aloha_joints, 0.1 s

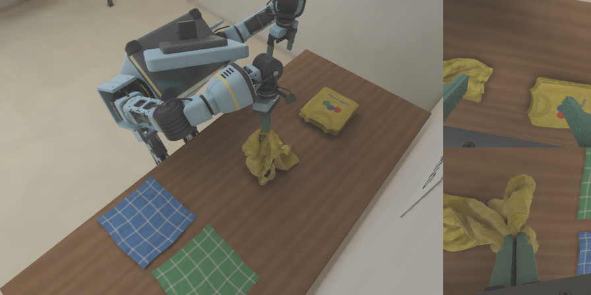R joints 151 9 -83 75 98 -108 53, 542 -33 1108, 25 -12 -96, 22 -96 18, 2. L joints 169 61 -88 115 -51 115 -122, 351 298 1131, 5 -1 -100, 9 100 -1, 110. Torso joints 316. Base. Camera 879 -669 1903, -39 47 -79, 74 67 4
[2.953, 1.073, -1.533, 2.010, -0.888, 2.006, -2.124, 1.00, 2.629, 0.158, -1.447, 1.314, 1.703, -1.892, 0.917, 0.02, 0.316, 0.000, 0.000, 0.000]

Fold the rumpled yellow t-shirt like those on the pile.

[2.953, 1.074, -1.533, 2.010, -0.888, 2.006, -2.124, 1.00, 2.658, 0.127, -1.438, 1.268, 1.658, -1.888, 0.749, 0.03, 0.316, 0.000, 0.000, 0.000]
